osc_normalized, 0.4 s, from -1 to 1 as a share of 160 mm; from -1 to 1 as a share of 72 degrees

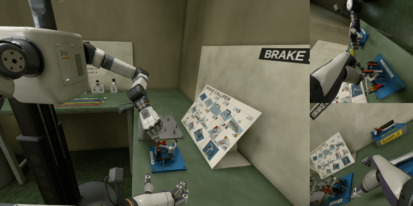R 538 -264 84, 18 91 -36, 98 -20 0, 96, tips 15 -12 123, 21 106 124, 4 106 125, -13 107 122, -28 104 102. L 502 -76 107, 51 4 -86, -18 98 -6, 0, tips 17 -36 124, 17 -57 126, 7 -45 63, -10 -43 56, -22 -42 51. Base. Camera 520 -575 474, -6 93 -37, 100 8 2

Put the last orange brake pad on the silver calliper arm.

[0.000, 0.000, 0.000, 0.000, 0.000, 0.000, -1.00, 0.000, 0.000, 0.000, 0.000, 0.000, 0.000, 0.000, 0.000, 0.000, 0.000, 0.000, 0.000, 0.000, 0.000, 0.000, 0.002, 0.003, -0.053, 0.000, 0.000, 0.000, 1.00, 0.000, 0.000, 0.000, 0.000, 0.000, 0.000, 0.000, 0.000, 0.000, 0.000, 0.000, 0.000, 0.000, 0.000, 0.000, 0.000, 0.000, 0.000]
